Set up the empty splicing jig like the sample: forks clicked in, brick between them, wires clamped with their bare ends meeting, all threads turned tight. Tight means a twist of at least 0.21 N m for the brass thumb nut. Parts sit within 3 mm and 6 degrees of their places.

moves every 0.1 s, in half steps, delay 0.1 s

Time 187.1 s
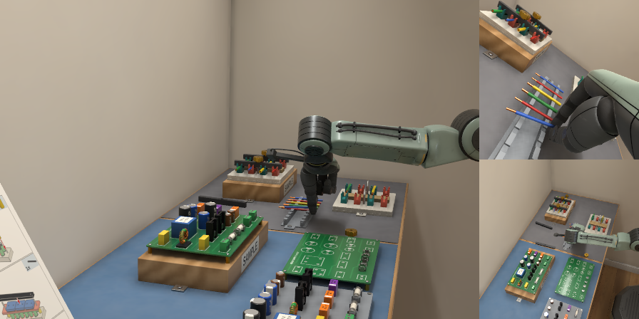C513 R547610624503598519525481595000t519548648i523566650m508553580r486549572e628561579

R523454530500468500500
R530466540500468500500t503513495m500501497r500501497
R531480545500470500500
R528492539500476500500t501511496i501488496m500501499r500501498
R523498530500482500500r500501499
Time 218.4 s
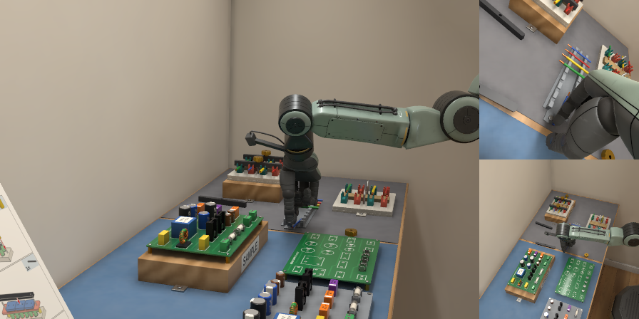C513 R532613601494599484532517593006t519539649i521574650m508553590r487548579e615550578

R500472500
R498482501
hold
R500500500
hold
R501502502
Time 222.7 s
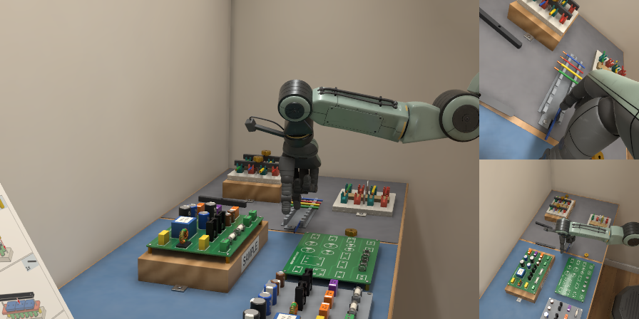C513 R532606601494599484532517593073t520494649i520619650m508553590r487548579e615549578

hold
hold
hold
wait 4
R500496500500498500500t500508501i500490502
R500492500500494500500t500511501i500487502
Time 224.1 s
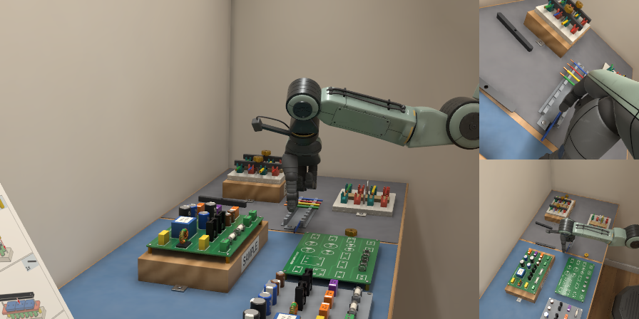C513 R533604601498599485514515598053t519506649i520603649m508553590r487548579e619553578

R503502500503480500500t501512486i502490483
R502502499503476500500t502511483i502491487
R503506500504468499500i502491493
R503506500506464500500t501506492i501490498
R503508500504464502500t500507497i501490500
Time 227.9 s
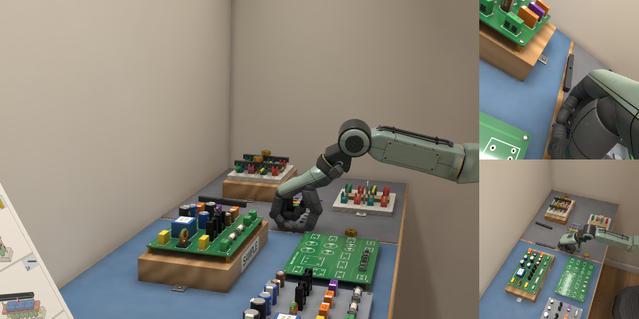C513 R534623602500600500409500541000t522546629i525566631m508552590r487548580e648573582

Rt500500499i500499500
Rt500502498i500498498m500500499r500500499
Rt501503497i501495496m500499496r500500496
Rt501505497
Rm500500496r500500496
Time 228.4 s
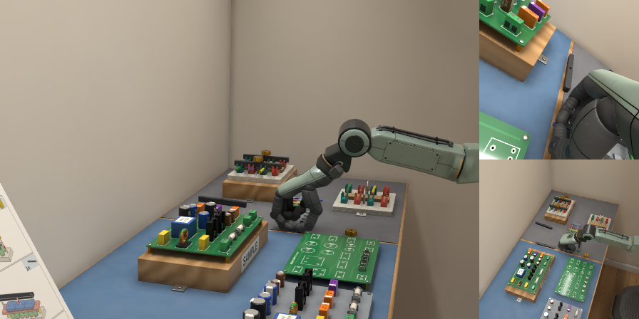C513 R534623602500600500409500541000t522546628i525565631m508552587r487548577e648573582

Ri501494497m500500496r500500497
Rm500500496r500500497
Rm500500496r500501497
Rm500500496r500501497
hold
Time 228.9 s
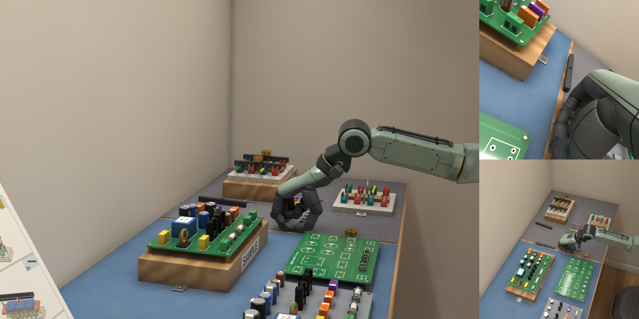C513 R534623602500600500409500541000t522547628i525564631m508552581r487549572e648573582

R500498500500498500500m500500496r500501497
R500496500500496500500
R498492501500496500500
R498488501500496500500m500502498r500501498
R498482501
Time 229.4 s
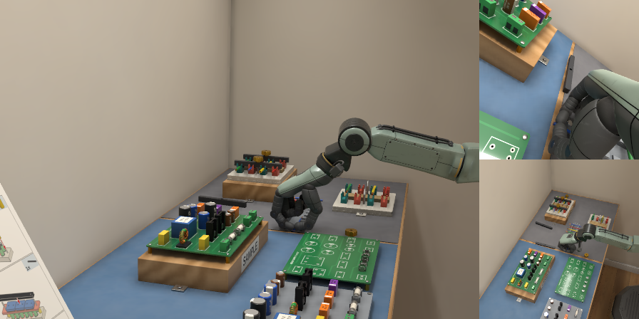C513 R534622602500600500408500539000t523547628i525564631m508552577r486550569e648573582

R500478500
R500476500
R500476500
R500480500
R500490500
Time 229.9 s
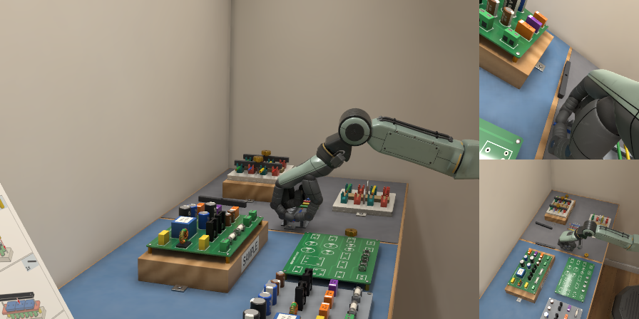C513 R534616602500600500408500538000t523547628i525564631m508554576r486551568e648572583

hold
hold
R500486500
R501472502
R509466511498498501500
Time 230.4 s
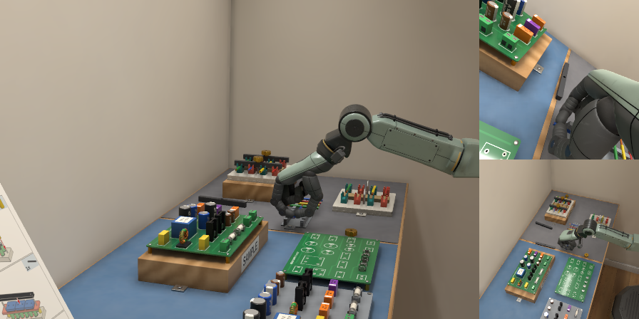C513 R534614602500600500408500538000t523547628i525564631m508554576r486551568e647572583

R520470520
R525482523
R525492526497500500500
R538500538
R554500553497498500500
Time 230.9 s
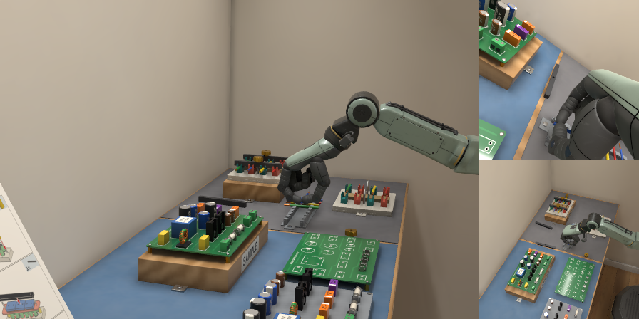C513 R540607608499600499407500537000t523547628i525564631m508554576r486551568e652574585

R568500566496498501500
R574500573496498501500t500504499i501494496r500501500
R576502575497498500500
R574500573497498500500
R573500572496498501500
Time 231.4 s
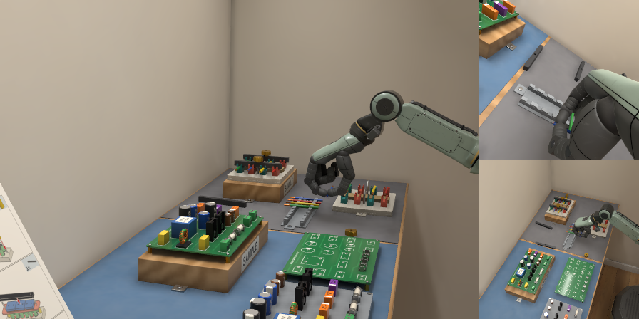C513 R557607625498600495407500536000t523547628i525564631m508554576r486552567e663577588

R570500569
R556500555499500498500
R538502538497500497500
R526508527
R521514521500498500500
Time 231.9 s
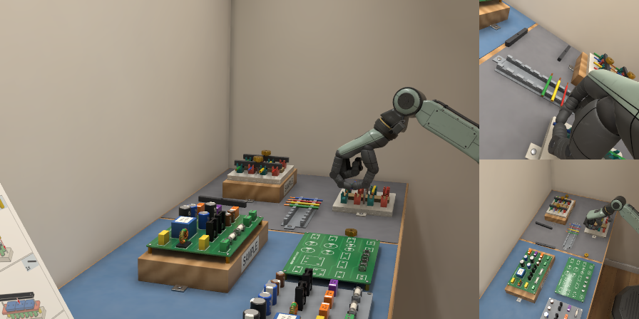C513 R574608641498600492406501534000t523547628i525564631m508554576r486552568e671579591

R515520514
R505522506
R501514502
hold
hold
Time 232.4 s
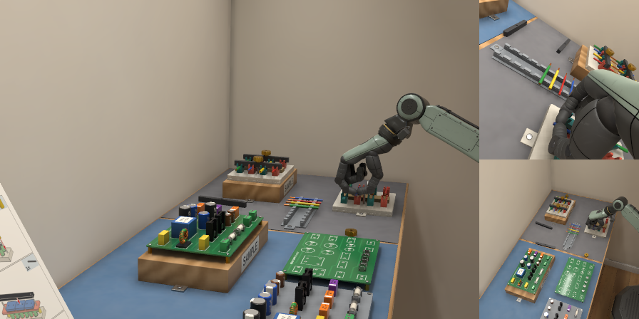C513 R577612644498600492406501534000t523547628i525564631m508554576r486552568e672579591

hold
R500506500496498501500
R500512500494498502500
R500516500496498501500
R500518500
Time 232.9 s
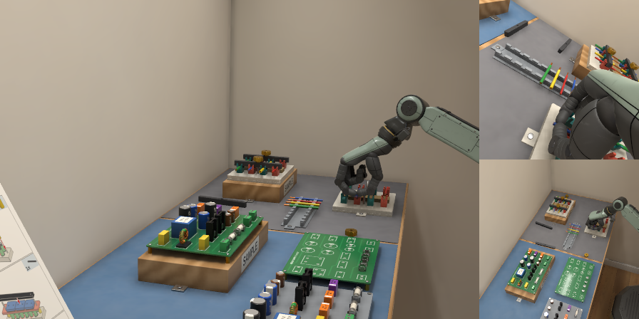C513 R577614644497599489406501533000t523547628i525564631m508554576r486552568e672579591

R500512500
hold
hold
R500500500t500503499i501495497
Rt500501500i500498499
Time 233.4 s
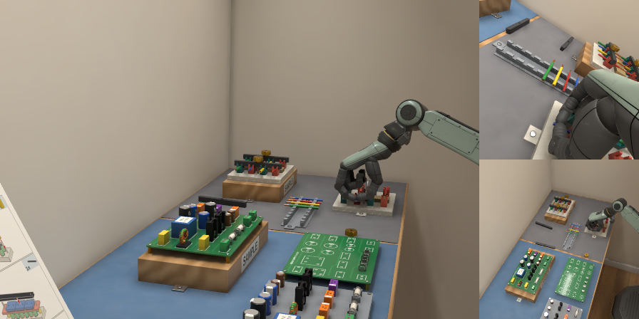C513 R577616644497599489405501532000t523547628i525564631m508554576r486552568e672579591

Rt500499500i500501500
R500498500
Rt500499500i500501500
R500496500t500498500i500502500
R500486500t500495500i499506500m500499506r500498505
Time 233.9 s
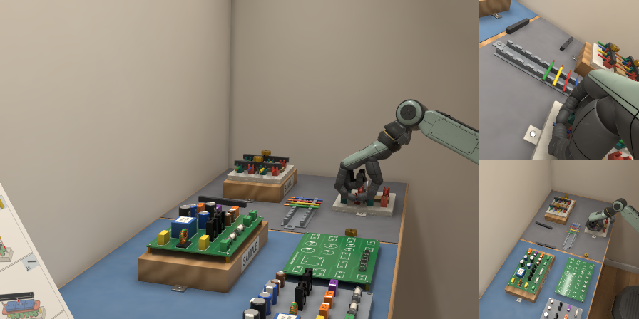C513 R577616644497599489405501532000t522546628i525565631m508554576r486552568e672579591

R500474500t500493500i499508500m500499507r500499506
R500468500t500495500m500500507r500499506
R500468500m500500504r500499506
R500480500r500498505
Rm500500503r500498505
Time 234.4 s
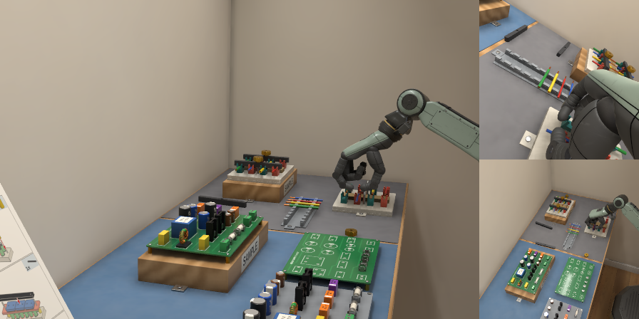C513 R577608644497599489405501532005t522539628i524574631m508553584r487549577e671579592

hold
Rm500500503
R500498500m500500503
R500492500
R500486500m500500502
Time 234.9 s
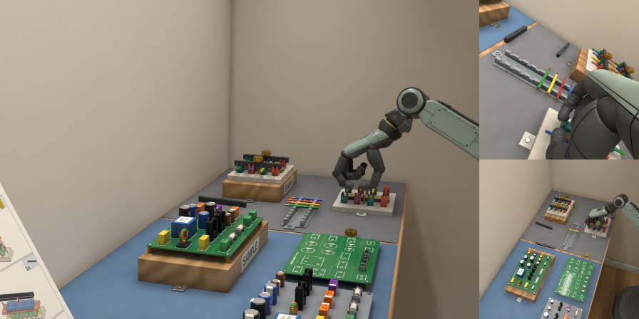C513 R577608644497599489405501532005t522539628i524574631m508553588r487548579e671579592

R500490500
hold
Rm500500501
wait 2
Rt500496505i498505506
Rt500482516i496521517
Rt501466520i496539518
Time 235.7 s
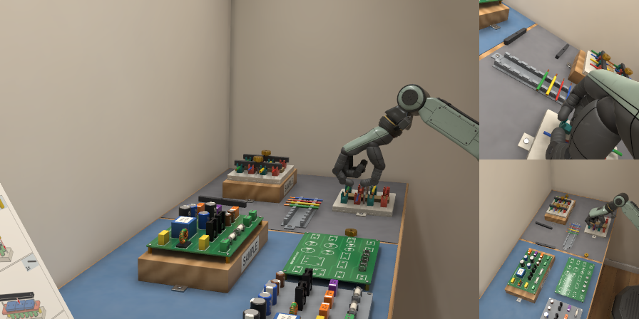C513 R577606644497599489405501532006t522539629i524575632m508553589r487548579e670578593

Rt499457514i497540511
Rt498466505i500530501
Rt497481499
Rt498492498
hold
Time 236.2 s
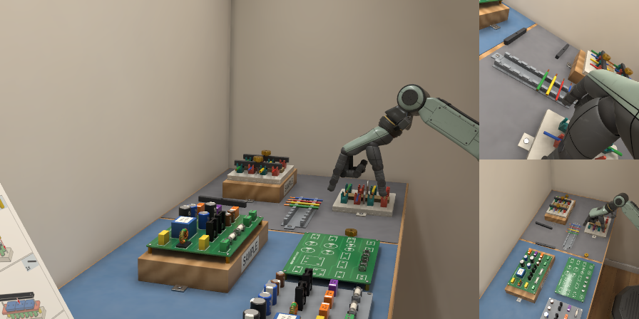C513 R577606644497599489405501532080t520489648i520624649m508553590r487548579e670578593

R500498500t500504501i500498501
R500494500500504500500t500508501i500495501
R498488501500510500500t500511501i500491501
R496486501500518497500t500511500i500490500
R493488504500528494500t500511500i500490500
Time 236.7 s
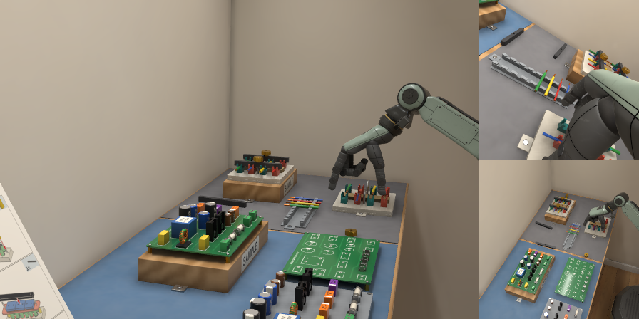C513 R577605644497599489407501538068t520497649i520617650m508553590r487548579e670578592

R490490506501532492500t500511500i500490500
R487494509501532492500t500511500i500490500
R488498508500526494500t500511500i500489500
R491498505500520497500t500511500i500489500
R491498508499522496500t500510500i500489500
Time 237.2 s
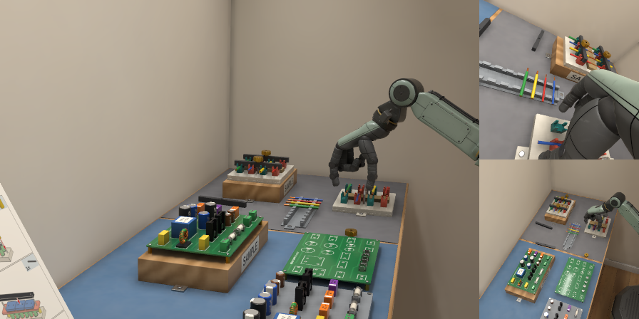C513 R574603646500599489421506561044t520514649i520600650m508553590r487548579e666577592

R489500509499526496500t500509500i500489500
R487502509498530494500t500509500i500489500
R484500512499534493500t499509500i500489500
R484500512499536493500t500509500i501489500
R484500512496536493500t500510500i501489500
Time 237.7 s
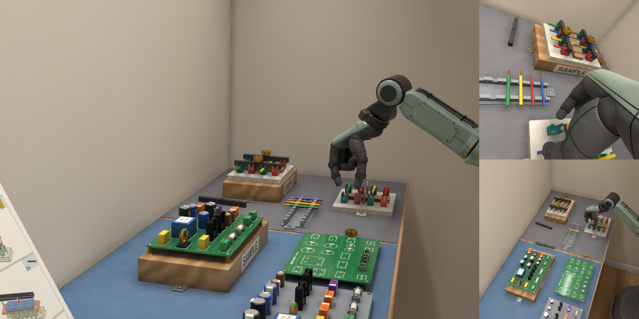C513 R570603649502599487442511581021t519528649i520584650m508553590r487548579e658575594

R485500513495536494500t500511500i501489500
R485498513496538495500t500510500i500495500
R485498513496538493500t500504500i500495500
R485500513495536494500i500499500
R486500512496534495500t501503499i501495499m500500499r500500499
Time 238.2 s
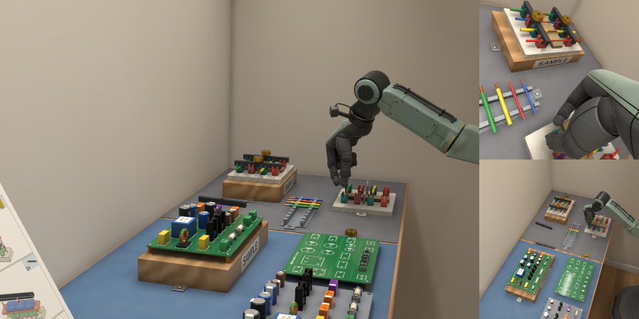C513 R566603652502598482475518595003t519540649i521572650m508553590r487548579e647570598

R488500510496530495500t500502500i500499500m500499500r500500501
R488498508496524498500t500503499i500498499r500501500
R492500507496520498500t500506499i501495499m500500498r500500498
R492502507497522497500t499500500i500501500m499500500r500500501
R489502509495528497500t500498501r500500501
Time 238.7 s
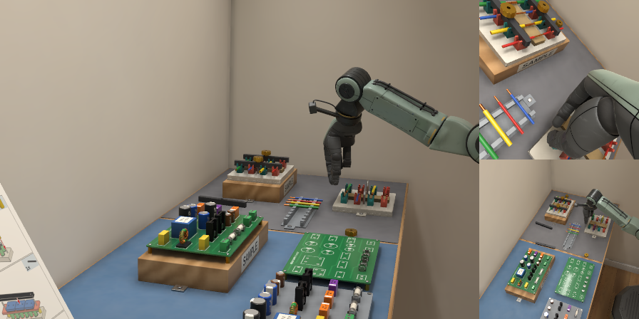C513 R563603654500597478499522597000t520543648i522568649m508552589r486549579e641566601

R488506510493532498500t500497501i499504501m500500501
R489510512493534498500
R494514508495534497500
R497514505496530498500
R498514501497520500500
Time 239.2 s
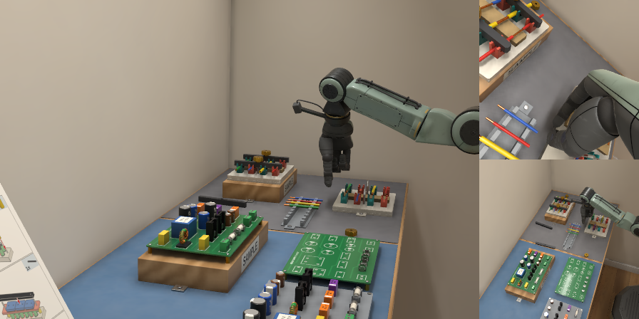C513 R560606657494596473531528591000t520542649i521571650m508552589r486549580e633560605

R500514500497510500500
R500510500
R500502500500502500500
hold
hold
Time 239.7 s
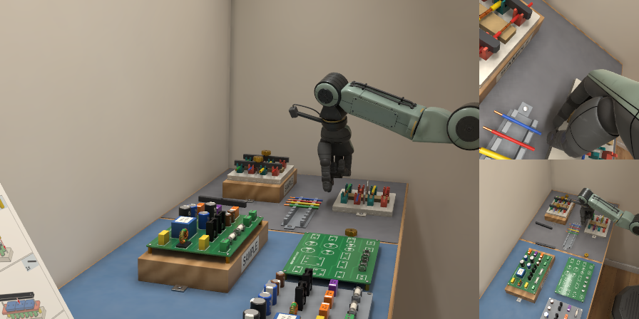C513 R560608657492596472538529588000t520542649i521571650m508552589r486549580e632559606

R492518497
R483534493
R482538492
R483534493
R492520497
